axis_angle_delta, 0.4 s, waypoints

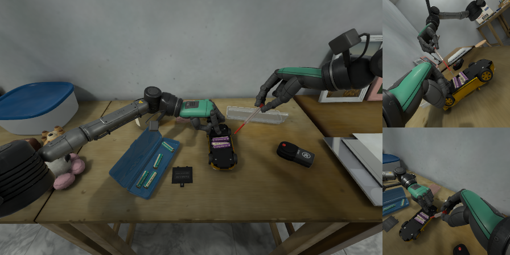R 594 -143 166, -5 50 -86, 94 31 13, 3, tips 14 38 124, 24 55 125, 6 56 125, -10 43 56, -22 42 51. L 615 -38 52, -1 -59 -80, 4 80 -59, 0, tips 21 -44 80, 17 -47 124, 6 -44 75, -10 -40 66, -22 -39 60. Base. Head 5 25. Camera 223 7 416, 74 7 -67, 8 -100 -2

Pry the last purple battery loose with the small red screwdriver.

right position: -0.4 2.3 1.2; rotation: -1.00 -0.07 0.00 8.0; gripper: 0.0; thumb: 0.1 1.1 -0.4; index: -0.2 -0.8 -0.3; middle: 0.1 -0.4 -0.2; ring: 0.0 0.0 0.0; little: 0.1 -0.1 0.1
left position: 0.0 0.0 -0.3; rotation: 0.92 0.38 -0.01 0.2; thumb: 0.0 0.0 0.0; index: 0.0 0.1 -0.1; middle: 0.0 0.0 0.1; ring: 0.0 0.0 0.0; little: 0.0 0.0 0.0
base: 0.0 0.0 0.0
head: -0.2 0.0
